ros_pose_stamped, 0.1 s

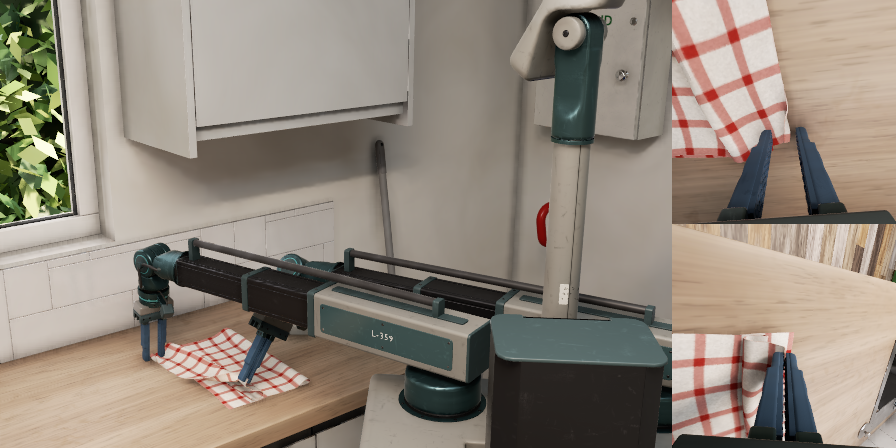R 278 568 964, -39 40 -83, -58 59 55, 2. L 444 821 925, 10 10 -99, -70 72 0, 26. Camera -1239 206 1742, 95 11 -28, 11 -99 0
right_pose: {position: {x: 0.2783, y: 0.5679, z: 0.9635}, orientation: {x: 0.361, y: -0.886, z: -0.268, w: 0.109}}
right_gripper: {position: 0.0018}
left_pose: {position: {x: 0.4437, y: 0.8212, z: 0.9253}, orientation: {x: -0.376, y: 0.924, z: 0.027, w: 0.066}}
left_gripper: {position: 0.0260}

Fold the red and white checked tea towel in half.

right_pose: {position: {x: 0.2784, y: 0.5680, z: 0.9636}, orientation: {x: 0.361, y: -0.886, z: -0.269, w: 0.110}}
right_gripper: {position: 0.0000}
left_pose: {position: {x: 0.4434, y: 0.8211, z: 0.9258}, orientation: {x: -0.376, y: 0.924, z: 0.027, w: 0.067}}
left_gripper: {position: 0.0000}
